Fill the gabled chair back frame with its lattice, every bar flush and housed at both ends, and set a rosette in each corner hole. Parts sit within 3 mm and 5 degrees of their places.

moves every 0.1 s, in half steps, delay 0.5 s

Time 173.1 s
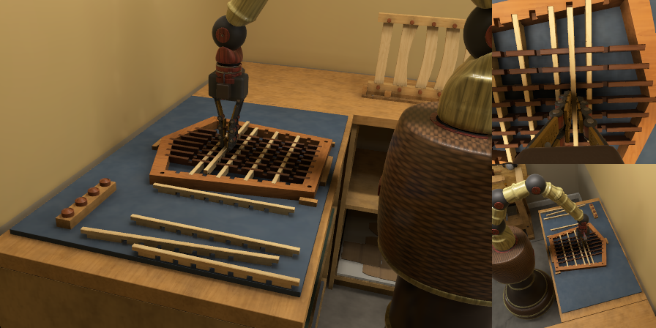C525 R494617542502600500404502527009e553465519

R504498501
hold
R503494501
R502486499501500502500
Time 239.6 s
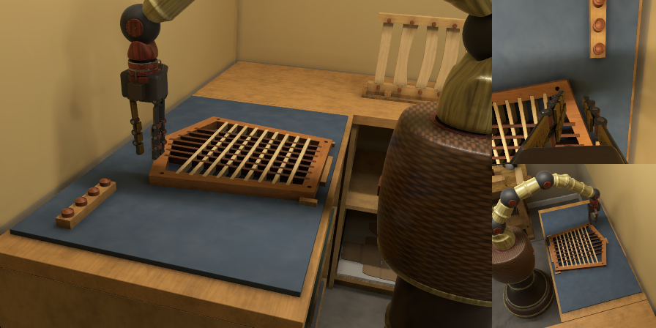C525 R445609503502600501404502527033e532482496

hold
R500494500
hold
R504498501501498502500
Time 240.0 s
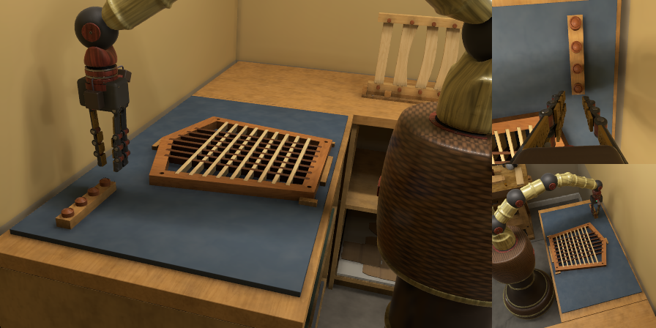C525 R430609488502600501404502527033e524493489

hold
R504496501
hold
hold
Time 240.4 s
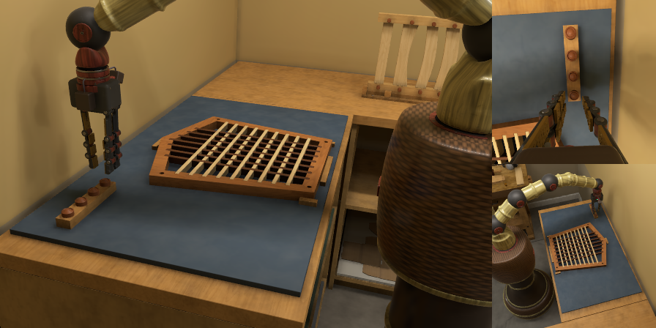C525 R428609487501600501404501527033e524495488

R503494503
hold
hold
hold
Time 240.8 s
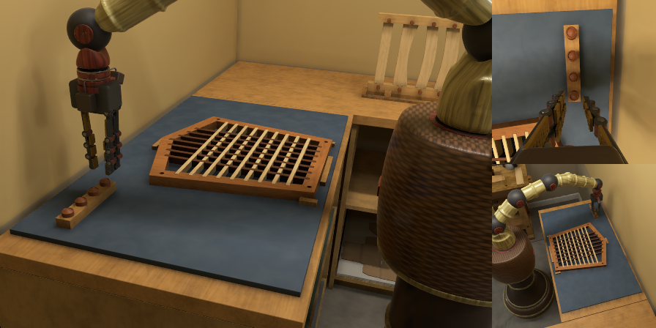C525 R428609487501600501404500526033e524494488

R503510501
R503524501
R503534503
R503530503
R503522503498500501500
R503514501
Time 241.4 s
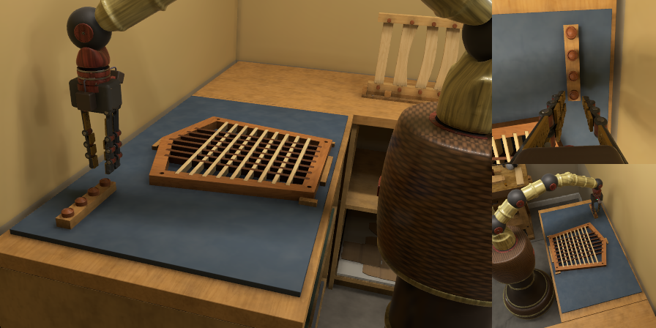C525 R428609487501600501404500526033e524495488

R504508501
R504504501
hold
R503498501
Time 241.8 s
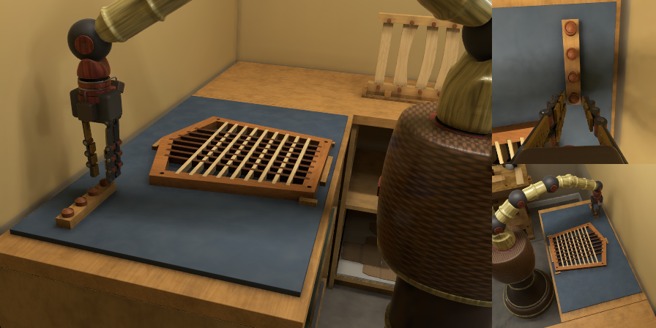C525 R428616487501600501404501526033e522499488

hold
hold
hold
R504494501500500500467
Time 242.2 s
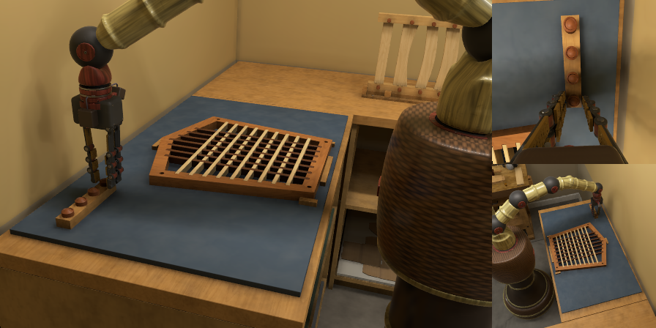C525 R428618487501600500404501526033e522500488

hold
hold
R503496501
hold
hold
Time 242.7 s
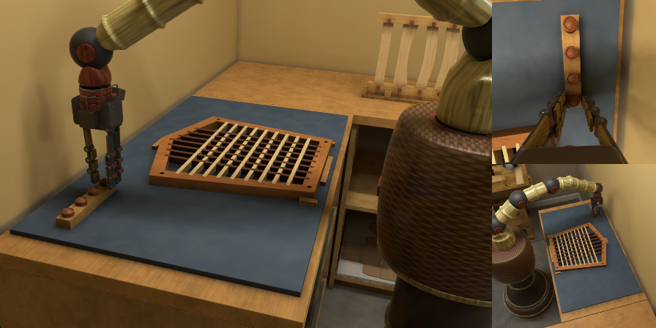C525 R428619487501600500404501526033e522500488

hold
hold
hold
hold
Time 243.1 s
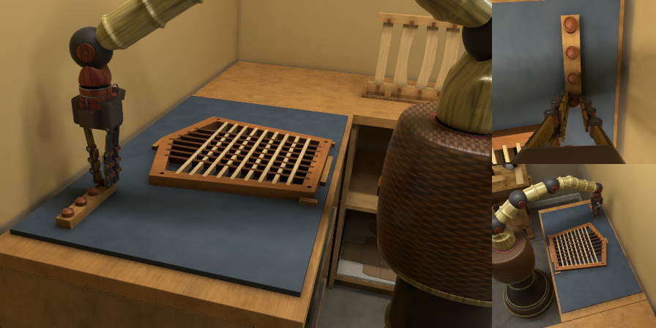C525 R428618487501600501404501526022e522500488

R503490501
R503478501
R510458505
R524440509
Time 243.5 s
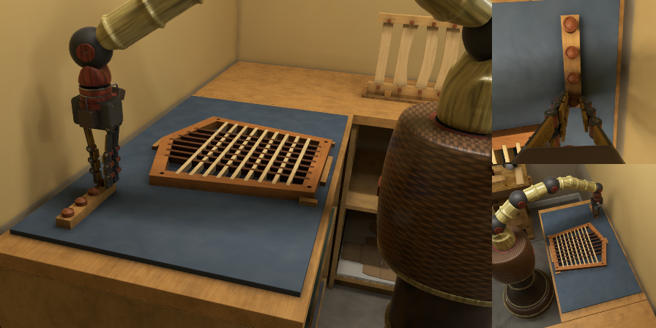C525 R428618488501600501404501526021e522500488

R553440521
R592456538
R616482549
R616500549
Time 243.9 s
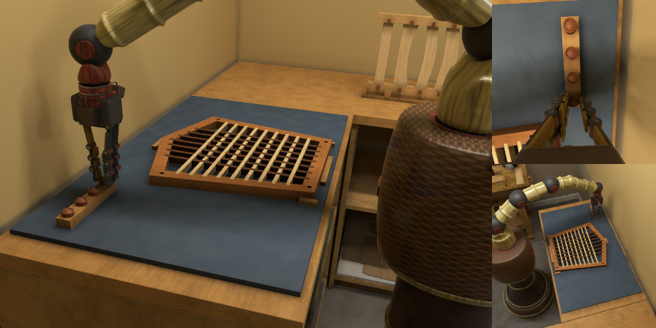C525 R429615488501600501404501526021e523497489

R592510540
R555512522
R524508509
R507504502
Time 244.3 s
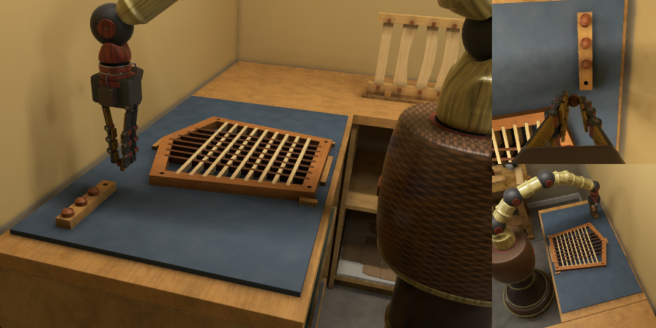C525 R444607494500600500404500526021e533479492

hold
hold
hold
R503496503
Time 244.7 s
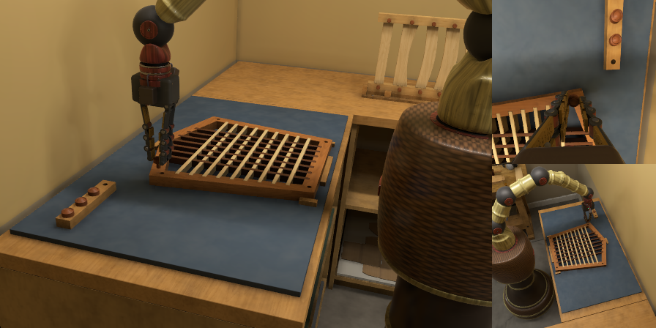C525 R457609499501600500404501526021e538473495

R504500507
R503504510
R504504511
R504504511501500502500
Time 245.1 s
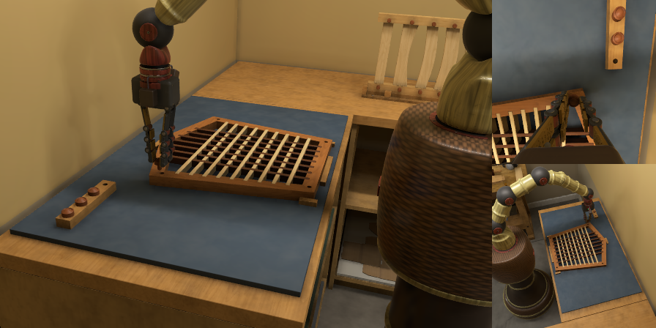C525 R457610499501600501404501526021e538473495

R504502507
R505504503
R503504501
R503506501
